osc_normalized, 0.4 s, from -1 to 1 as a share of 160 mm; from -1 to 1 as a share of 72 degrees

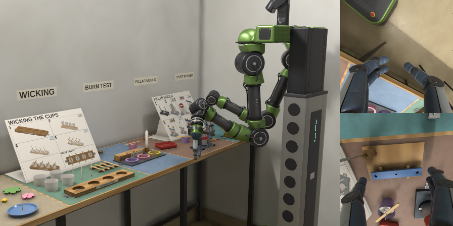R 528 26 850, 0 0 -100, -100 -9 0, 126, tips 0 -75 146, 12 74 146, -12 74 147. L 193 485 871, 0 0 -100, -54 84 0, 33, tips 0 25 146, 12 -25 147, -12 -24 147. Base. Camera -991 1893 1426, 68 -71 -19, -72 -70 0

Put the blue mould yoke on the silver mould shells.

[0.003, 0.001, -0.097, 0.000, 0.000, 0.000, -1.00, 0.000, 0.000, 0.000, 0.000, 0.000, 0.000, 0.000, 0.000, 0.000, 0.000, 0.000, 0.000, 0.000, 0.000, 0.000, 0.48, 0.000, 0.000, 0.000, 0.000, 0.000, 0.000, 0.000, 0.000, 0.000, 0.000, 0.000, 0.000]
